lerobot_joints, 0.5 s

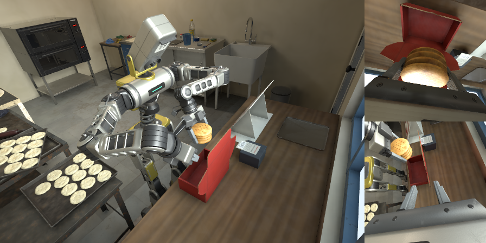R joints 94 50 -68 65 -61 102 -66, 511 -268 396, -2 61 -79, 100 3 0, 43. L joints 94 6 -84 103 -108 99 -84, 412 -52 291, 40 1 -91, -3 100 0, 91. Torso joints 473. Base. Camera 817 -629 865, -54 61 -57, 78 61 -9
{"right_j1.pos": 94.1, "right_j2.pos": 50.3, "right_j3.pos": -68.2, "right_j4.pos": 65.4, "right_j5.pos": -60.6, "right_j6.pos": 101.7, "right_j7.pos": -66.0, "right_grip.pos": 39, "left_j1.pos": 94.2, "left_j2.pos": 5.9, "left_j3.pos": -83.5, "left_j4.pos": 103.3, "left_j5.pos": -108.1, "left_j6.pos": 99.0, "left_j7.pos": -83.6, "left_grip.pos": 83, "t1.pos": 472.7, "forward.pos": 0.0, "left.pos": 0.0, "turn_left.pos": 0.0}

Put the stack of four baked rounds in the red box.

{"right_j1.pos": 95.1, "right_j2.pos": 50.1, "right_j3.pos": -68.9, "right_j4.pos": 64.9, "right_j5.pos": -60.1, "right_j6.pos": 102.0, "right_j7.pos": -65.9, "right_grip.pos": 39, "left_j1.pos": 95.0, "left_j2.pos": 5.8, "left_j3.pos": -83.0, "left_j4.pos": 103.0, "left_j5.pos": -107.3, "left_j6.pos": 99.3, "left_j7.pos": -83.8, "left_grip.pos": 72, "t1.pos": 444.2, "forward.pos": 0.1, "left.pos": 0.1, "turn_left.pos": 0.0}
